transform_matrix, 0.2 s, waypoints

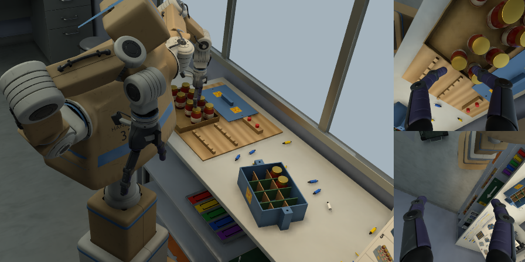R 265 -221 510, 0 0 -100, 0 100 0, 126, tips 0 -74 146, 0 74 147. L -87 638 129, 0 0 -100, -32 95 -1, 49, tips 0 33 145, 0 -32 146. Base. Camera 741 -852 1222, -39 71 -59, 85 53 7
right matrix: -1.000 0.002 -0.002 0.265 0.002 1.000 0.000 -0.221 0.002 0.000 -1.000 0.510; gripper: 0.126; thumb: 0.000 -0.074 0.146; index: 0.000 0.074 0.147
left matrix: -0.946 -0.325 0.005 -0.087 -0.325 0.946 -0.005 0.638 -0.003 -0.006 -1.000 0.129; gripper: 0.049; thumb: 0.000 0.033 0.145; index: 0.000 -0.032 0.146
base: 0.000 0.000 0.000

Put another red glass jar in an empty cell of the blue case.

right matrix: -1.000 0.002 -0.002 0.265 0.002 1.000 0.001 -0.221 0.002 0.001 -1.000 0.510
left matrix: -0.945 -0.326 0.002 -0.087 -0.326 0.945 -0.002 0.638 -0.001 -0.003 -1.000 0.118; index: 0.000 -0.033 0.147
base: 0.000 0.000 -0.001
